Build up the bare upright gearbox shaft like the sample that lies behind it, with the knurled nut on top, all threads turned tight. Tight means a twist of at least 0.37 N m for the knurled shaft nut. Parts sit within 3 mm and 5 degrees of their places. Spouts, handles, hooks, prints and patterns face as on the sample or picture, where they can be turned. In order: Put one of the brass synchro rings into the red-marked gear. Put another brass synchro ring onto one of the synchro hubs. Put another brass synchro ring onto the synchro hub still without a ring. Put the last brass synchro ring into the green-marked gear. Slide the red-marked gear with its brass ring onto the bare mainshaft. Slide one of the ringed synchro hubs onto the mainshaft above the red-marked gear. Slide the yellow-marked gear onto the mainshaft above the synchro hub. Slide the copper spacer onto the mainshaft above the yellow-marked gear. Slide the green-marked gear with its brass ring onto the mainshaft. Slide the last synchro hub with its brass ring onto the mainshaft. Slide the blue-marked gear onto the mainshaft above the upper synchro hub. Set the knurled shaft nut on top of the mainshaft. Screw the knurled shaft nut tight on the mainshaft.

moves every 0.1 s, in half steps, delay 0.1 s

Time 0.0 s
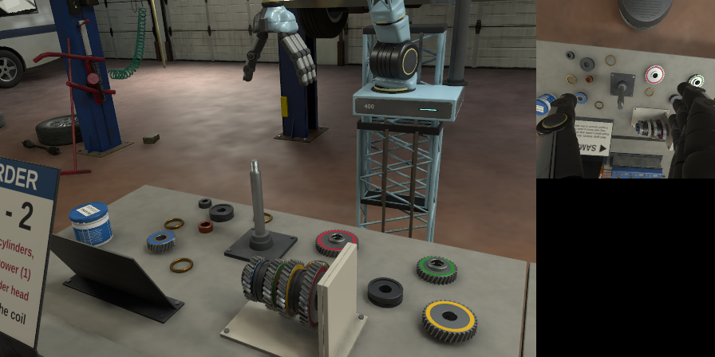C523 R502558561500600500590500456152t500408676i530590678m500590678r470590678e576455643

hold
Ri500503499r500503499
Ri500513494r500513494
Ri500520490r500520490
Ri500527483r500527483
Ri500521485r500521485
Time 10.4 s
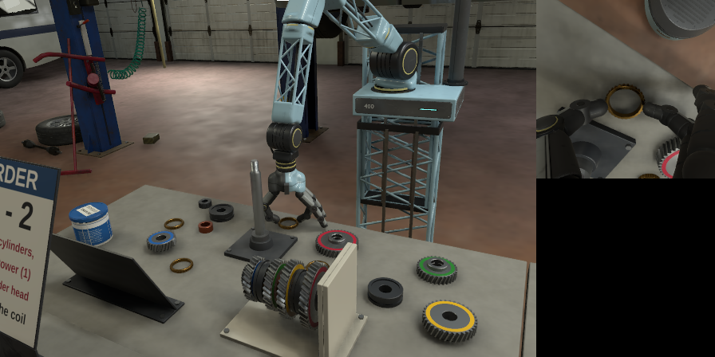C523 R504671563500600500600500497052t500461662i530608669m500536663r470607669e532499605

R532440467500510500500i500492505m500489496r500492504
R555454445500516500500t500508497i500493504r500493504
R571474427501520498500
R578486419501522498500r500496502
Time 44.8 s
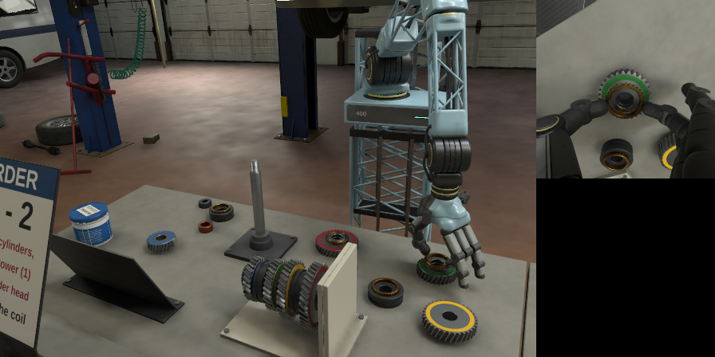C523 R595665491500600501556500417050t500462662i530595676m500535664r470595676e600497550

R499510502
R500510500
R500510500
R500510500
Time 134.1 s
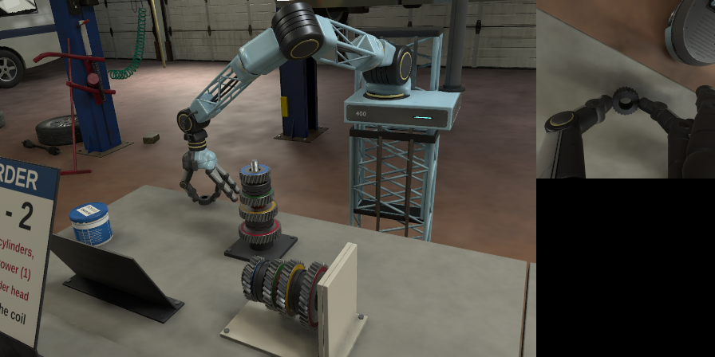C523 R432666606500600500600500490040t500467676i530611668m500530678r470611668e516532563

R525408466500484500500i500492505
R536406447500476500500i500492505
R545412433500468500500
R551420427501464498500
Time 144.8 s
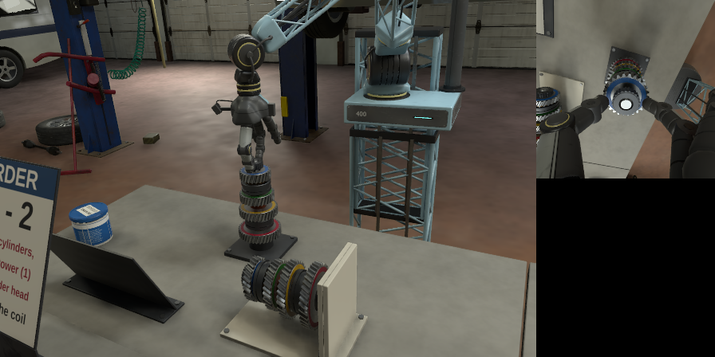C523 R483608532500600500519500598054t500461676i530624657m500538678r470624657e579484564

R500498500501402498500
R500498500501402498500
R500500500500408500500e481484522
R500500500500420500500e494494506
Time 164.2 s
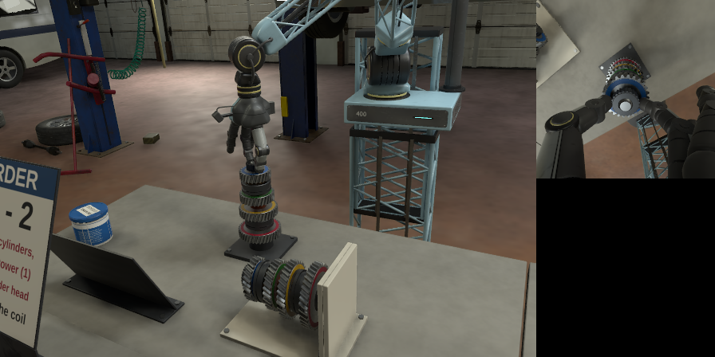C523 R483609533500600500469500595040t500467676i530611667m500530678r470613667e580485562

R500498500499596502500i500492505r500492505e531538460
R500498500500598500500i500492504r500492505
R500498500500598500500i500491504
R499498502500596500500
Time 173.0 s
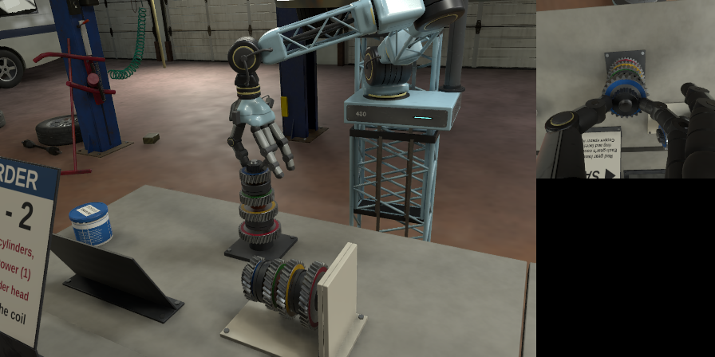C523 R482610533500600500579500439039t500468676i530595676m500530678r470602674e596517538

R503496499499540502500
R503496499499540502500
R503496499500540500500
R503496499500540500500
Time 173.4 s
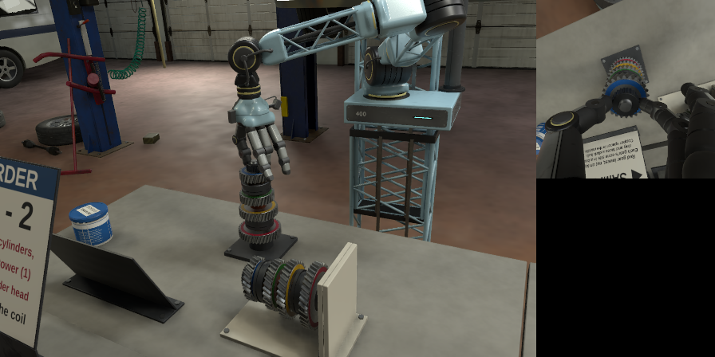C523 R482610533500600500560500420039t500468676i530595676m500530678r470602674e596520536

R503496499500540500500
R503496499500540500500
R503496499500540500500
R503496499500540500500
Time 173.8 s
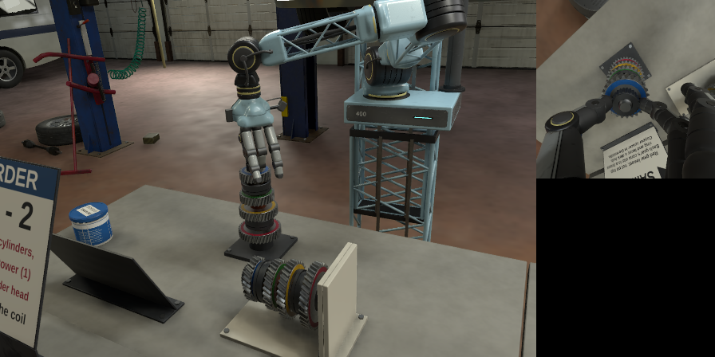C523 R482610533500600500535500406038t500468676i530595676m500530678r470602674e597523535

R503496499500540500500
R503496499500532500500
R503496499500522500500
R503496499500516500500
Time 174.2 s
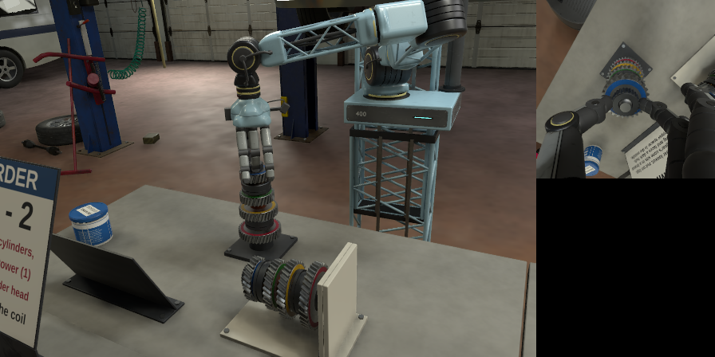C523 R482610533500600500511500401038t500468676i530595676m500529678r470602674e597526534

R502500501500496500500
hold
hold
hold
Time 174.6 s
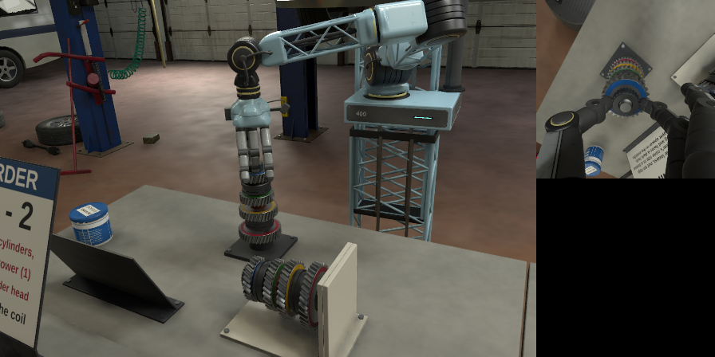C523 R482610533500600500512500401038t500468676i530595676m500530678r470602674e597526534

hold
R502498501500506500500
R502498501500512500500
R502498501500514500500
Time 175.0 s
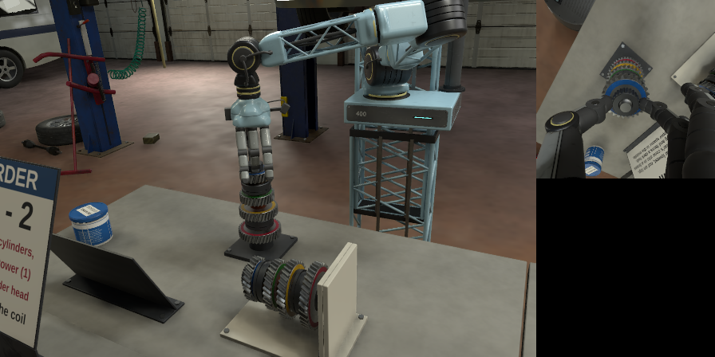C523 R482610533500600500510500401038t500468676i530595676m500530678r470602674e597526534

R502498501500514500500
hold
hold
hold
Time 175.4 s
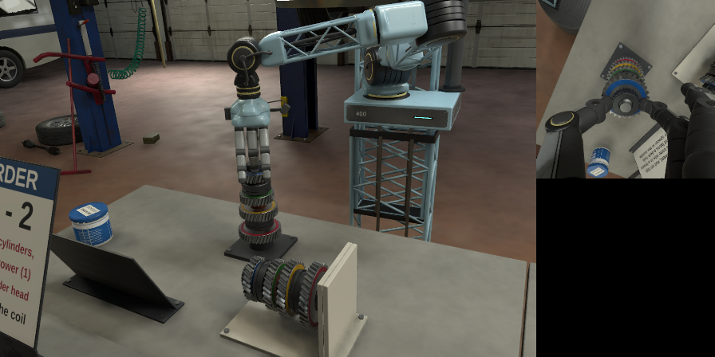C523 R482610533500600500503500400038t500468675i530595676m500530678r470602674e597527533

Rt500516495m500477492r500503498
R502496501t500499500m500499500r500501500
Rm500500501
Rm500500499r500501499
Rt500500499m500500499
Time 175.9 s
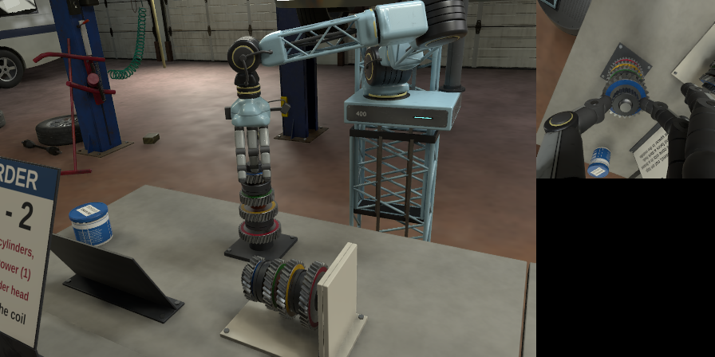C523 R483609533500600500503500400043t500466676i530595676m500532679r470602674e597526533

R498498499t500499500i500502499
R500486500t500495500i500507497m500504500r500506497
R502468501t500491500i500516491m500508500r500514491
R506446506t500488500i500517490m500511500r500517488
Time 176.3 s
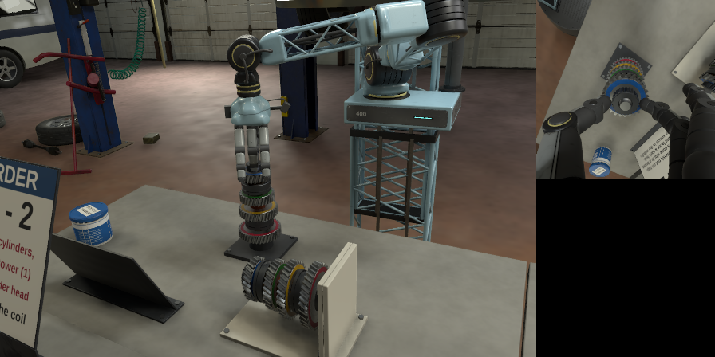C523 R483608533500600500502500400047t500463676i530599674m500534678r470605672e597526534

R513432514i500516489m500510500r500514490
R527434526i500514490r500510492
R537444536i500511492r500506495
R535462532r500504496
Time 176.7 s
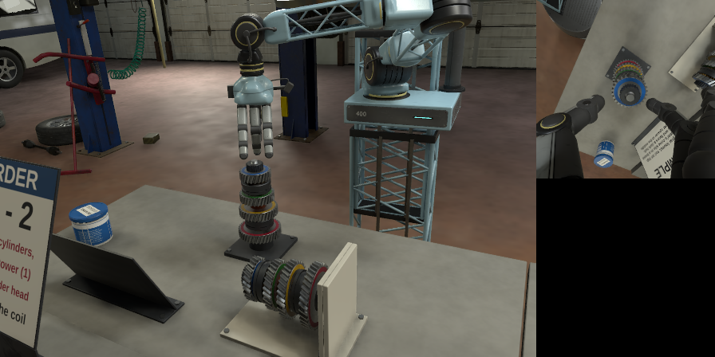C523 R486595536500600500502500400068t500454676i530620661m500545678r470621660e601519537

R523476524i500503498r500502498
R509492512r500502498
Rr500505496
R500500500i500501499
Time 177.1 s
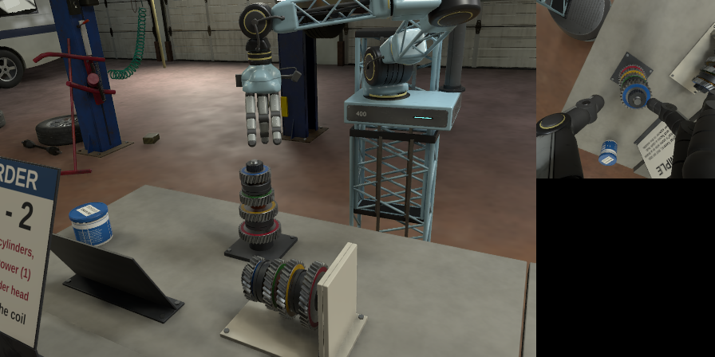C523 R490591541500600500502500400069t500453676i530623658m500545678r470622660e606515539

Rr500502498
Ri500502498
hold
hold
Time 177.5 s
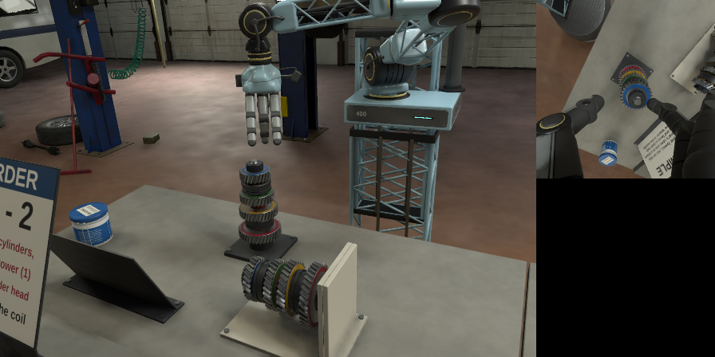C523 R490591540500600500502500400069t500453676i530623659m500545678r470625657e606515539

hold
Ri500503497
hold
hold
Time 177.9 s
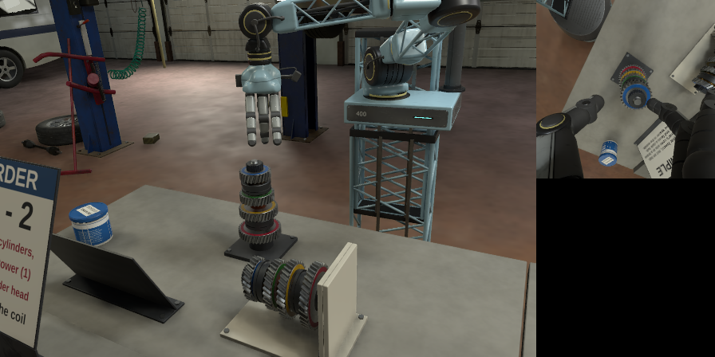C523 R490591540500600500502500400069t500453676i530623659m500545678r470625657e606515539

hold
hold
hold
hold
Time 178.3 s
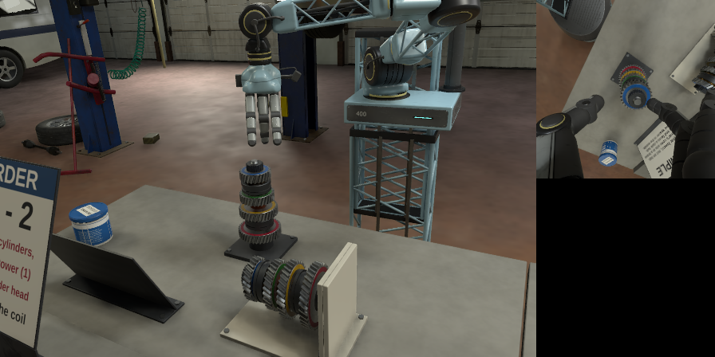C523 R490591540500600500502500400069t500453676i530622659m500545678r470625657e606515539

done
